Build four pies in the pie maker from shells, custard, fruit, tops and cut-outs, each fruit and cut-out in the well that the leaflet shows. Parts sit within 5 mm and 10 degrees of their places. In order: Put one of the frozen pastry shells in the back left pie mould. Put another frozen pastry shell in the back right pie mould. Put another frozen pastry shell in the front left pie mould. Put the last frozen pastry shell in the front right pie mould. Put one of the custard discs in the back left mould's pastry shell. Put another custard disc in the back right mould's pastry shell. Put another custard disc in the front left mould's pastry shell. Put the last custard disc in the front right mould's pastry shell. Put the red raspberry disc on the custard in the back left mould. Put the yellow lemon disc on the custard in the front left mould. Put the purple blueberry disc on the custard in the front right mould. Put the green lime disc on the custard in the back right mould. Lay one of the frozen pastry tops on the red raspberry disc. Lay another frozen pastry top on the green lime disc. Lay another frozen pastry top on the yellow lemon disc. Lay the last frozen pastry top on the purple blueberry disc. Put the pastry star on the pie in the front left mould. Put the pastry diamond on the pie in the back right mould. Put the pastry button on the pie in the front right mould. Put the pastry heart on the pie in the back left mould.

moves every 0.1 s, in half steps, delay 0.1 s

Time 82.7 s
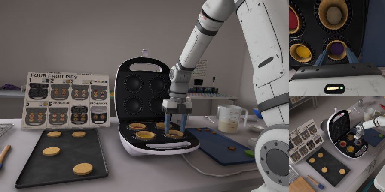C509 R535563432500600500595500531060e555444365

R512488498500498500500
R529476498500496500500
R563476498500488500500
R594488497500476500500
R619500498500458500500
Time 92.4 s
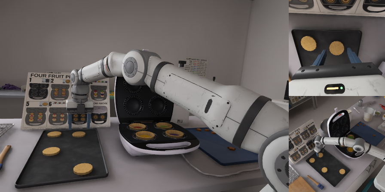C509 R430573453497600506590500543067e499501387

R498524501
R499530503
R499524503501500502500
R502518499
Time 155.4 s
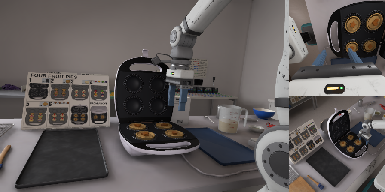C509 R530533408500600500469500595070e563433332

done
